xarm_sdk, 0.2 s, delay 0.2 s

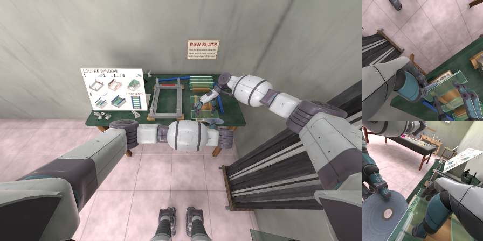R 677 -172 49, -20 0 -98, -11 99 2, 90, tips 21 0 153, 34 111 155, 10 109 153. L 560 -209 67, 96 -14 -22, 23 4 97, 0, tips 22 -46 153, 34 -65 154, 7 -66 153. Base. Head 0 54. Camera 112 1 727, 58 0 -81, 0 -100 0
right.set_servo_cartesian([676.9, -172.0, 49.0, 178.7, -11.2, -173.3])
right.set_gripper_position(641)
right.move_thumb(20.9, -0.2, 152.7)
right.move_index(33.7, 110.6, 154.9)
right.move_middle(9.6, 109.3, 152.7)
left.set_servo_cartesian([559.8, -209.0, 66.9, 103.0, 4.0, 82.6])
left.set_gripper_position(0)
left.move_thumb(21.6, -46.0, 153.1)
left.move_index(33.7, -65.2, 153.7)
left.move_middle(6.7, -65.7, 152.6)
base.move(0.0, 0.0, 0.0)
head.move(0.1, 54.5)

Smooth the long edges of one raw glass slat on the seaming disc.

right.set_servo_cartesian([671.4, -174.8, 22.8, 177.6, -12.8, -173.2])
right.set_gripper_position(539)
right.move_thumb(21.0, 7.4, 153.6)
right.move_index(33.7, 110.8, 154.8)
right.move_middle(8.9, 110.7, 154.7)
left.set_servo_cartesian([565.5, -170.0, 66.1, 102.5, 4.0, 82.6])
left.move_thumb(22.8, -74.9, 141.1)
left.move_index(30.6, -52.7, 148.3)
left.move_middle(7.4, -52.4, 146.3)
base.move(0.0, 0.3, 0.0)
